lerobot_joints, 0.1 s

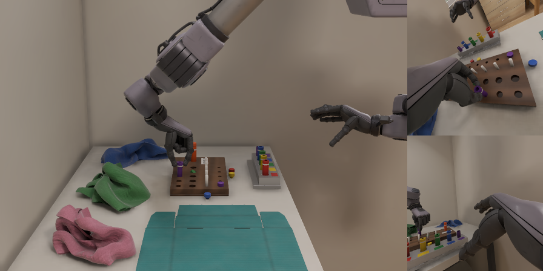R joints 16 -7 59 91 -66 -66, 489 61 132, -6 89 -44, 70 35 62, 96, tips 15 -12 123, 26 105 124, 5 106 125, -16 106 122, -40 102 103. L joints -2 45 75 84 -69 -83, 368 490 64, 0 0 -100, -49 87 0, 5, tips 15 -33 125, 22 -62 126, 5 -43 74, -11 -40 66, -27 -38 59. Torso joints 708. Base. Camera -1129 424 533, 97 0 -25, 0 -100 0
{"right_j1.pos": 16.0, "right_j2.pos": -6.6, "right_j3.pos": 59.2, "right_j4.pos": 91.4, "right_j5.pos": -65.8, "right_j6.pos": -66.2, "right_grip.pos": 100, "right_thumb_x.pos": 15.1, "right_thumb_y.pos": -12.1, "right_thumb_z.pos": 123.1, "right_index_x.pos": 25.9, "right_index_y.pos": 105.5, "right_index_z.pos": 124.4, "right_middle_x.pos": 5.0, "right_middle_y.pos": 106.4, "right_middle_z.pos": 125.3, "right_ring_x.pos": -16.1, "right_ring_y.pos": 106.2, "right_ring_z.pos": 121.7, "right_little_x.pos": -39.7, "right_little_y.pos": 102.0, "right_little_z.pos": 103.2, "left_j1.pos": -2.4, "left_j2.pos": 44.7, "left_j3.pos": 75.1, "left_j4.pos": 84.2, "left_j5.pos": -68.7, "left_j6.pos": -83.3, "left_grip.pos": 5, "left_thumb_x.pos": 14.8, "left_thumb_y.pos": -33.1, "left_thumb_z.pos": 124.7, "left_index_x.pos": 21.8, "left_index_y.pos": -62.1, "left_index_z.pos": 125.7, "left_middle_x.pos": 5.0, "left_middle_y.pos": -43.2, "left_middle_z.pos": 73.8, "left_ring_x.pos": -11.3, "left_ring_y.pos": -40.4, "left_ring_z.pos": 66.4, "left_little_x.pos": -27.1, "left_little_y.pos": -37.7, "left_little_z.pos": 59.1, "t1.pos": 708.1, "forward.pos": 0.0, "left.pos": 0.0, "turn_left.pos": 0.0}

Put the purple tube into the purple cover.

{"right_j1.pos": 16.0, "right_j2.pos": -6.6, "right_j3.pos": 59.2, "right_j4.pos": 91.4, "right_j5.pos": -65.8, "right_j6.pos": -66.2, "right_grip.pos": 100, "right_thumb_x.pos": 15.0, "right_thumb_y.pos": -12.0, "right_thumb_z.pos": 123.1, "right_index_x.pos": 25.9, "right_index_y.pos": 105.4, "right_index_z.pos": 124.4, "right_middle_x.pos": 5.0, "right_middle_y.pos": 106.3, "right_middle_z.pos": 125.3, "right_ring_x.pos": -16.1, "right_ring_y.pos": 106.2, "right_ring_z.pos": 121.8, "right_little_x.pos": -39.7, "right_little_y.pos": 102.0, "right_little_z.pos": 103.2, "left_j1.pos": -2.5, "left_j2.pos": 44.9, "left_j3.pos": 75.3, "left_j4.pos": 84.3, "left_j5.pos": -68.7, "left_j6.pos": -83.1, "left_grip.pos": 0, "left_thumb_x.pos": 15.8, "left_thumb_y.pos": -39.1, "left_thumb_z.pos": 122.7, "left_index_x.pos": 21.8, "left_index_y.pos": -57.1, "left_index_z.pos": 123.7, "left_middle_x.pos": 5.0, "left_middle_y.pos": -43.3, "left_middle_z.pos": 73.4, "left_ring_x.pos": -11.3, "left_ring_y.pos": -40.4, "left_ring_z.pos": 64.4, "left_little_x.pos": -27.4, "left_little_y.pos": -38.0, "left_little_z.pos": 58.6, "t1.pos": 708.1, "forward.pos": 0.0, "left.pos": 0.0, "turn_left.pos": 0.0}
